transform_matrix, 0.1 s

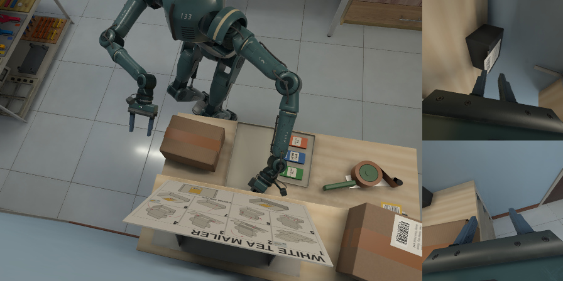R 556 157 171, 74 35 -57, 42 -91 0, 70. L 506 685 113, 94 4 -34, 33 4 94, 26. Base. Camera 657 741 1228, -23 -29 -93, -66 75 -7
right matrix: 0.515 0.424 0.745 0.556 0.241 -0.906 0.349 0.157 0.822 0.000 -0.569 0.171; gripper: 0.070
left matrix: -0.055 0.335 0.941 0.506 0.998 0.042 0.044 0.685 -0.025 0.941 -0.336 0.113; gripper: 0.026
base: 0.000 0.000 0.000

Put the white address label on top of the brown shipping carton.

right matrix: 0.516 0.424 0.744 0.557 0.242 -0.906 0.348 0.157 0.822 0.000 -0.570 0.171
left matrix: -0.061 0.221 0.973 0.512 0.998 0.038 0.054 0.685 -0.025 0.975 -0.222 0.093
